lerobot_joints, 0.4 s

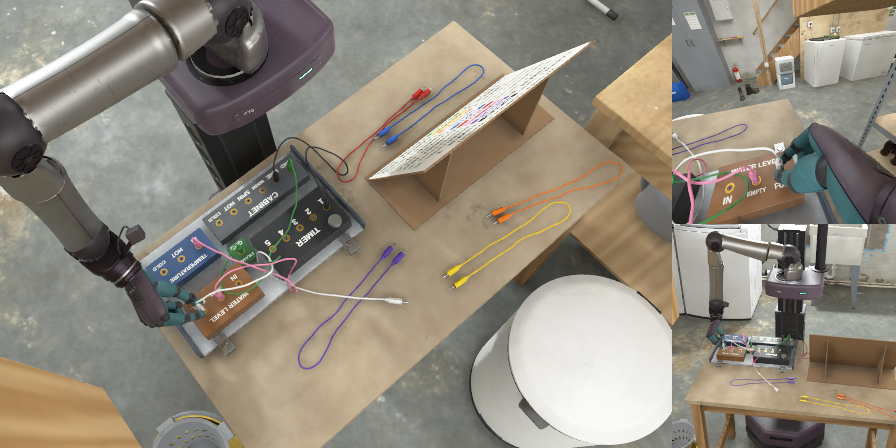R joints 78 77 -6 97 -95 -61 61, 271 -302 58, 34 57 -74, 87 -49 2, 0, tips 13 38 125, 16 60 126, 6 45 63, -10 43 56, -22 42 51. Torso joints 866. Base. Camera 696 -234 1149, -33 21 -92, 63 77 -5
{"j1.pos": 78.5, "j2.pos": 77.1, "j3.pos": -6.5, "j4.pos": 97.5, "j5.pos": -94.5, "j6.pos": -61.0, "j7.pos": 61.2, "grip.pos": 0, "thumb_x.pos": 12.9, "thumb_y.pos": 38.3, "thumb_z.pos": 125.2, "index_x.pos": 15.5, "index_y.pos": 59.9, "index_z.pos": 126.4, "middle_x.pos": 6.4, "middle_y.pos": 45.3, "middle_z.pos": 63.0, "ring_x.pos": -10.0, "ring_y.pos": 43.1, "ring_z.pos": 56.1, "little_x.pos": -22.0, "little_y.pos": 41.9, "little_z.pos": 51.0, "t1.pos": 865.7, "forward.pos": 0.0, "left.pos": 0.0, "turn_left.pos": 0.0}

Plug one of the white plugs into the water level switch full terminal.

{"j1.pos": 78.5, "j2.pos": 77.8, "j3.pos": -6.4, "j4.pos": 97.0, "j5.pos": -94.3, "j6.pos": -60.9, "j7.pos": 61.0, "grip.pos": 0, "thumb_x.pos": 15.1, "thumb_y.pos": 54.4, "thumb_z.pos": 119.2, "index_x.pos": 18.5, "index_y.pos": 43.9, "index_z.pos": 120.5, "middle_x.pos": 6.5, "middle_y.pos": 45.5, "middle_z.pos": 62.7, "ring_x.pos": -10.4, "ring_y.pos": 43.2, "ring_z.pos": 56.3, "little_x.pos": -21.6, "little_y.pos": 42.0, "little_z.pos": 51.0, "t1.pos": 865.6, "forward.pos": 0.2, "left.pos": 0.0, "turn_left.pos": 0.0}
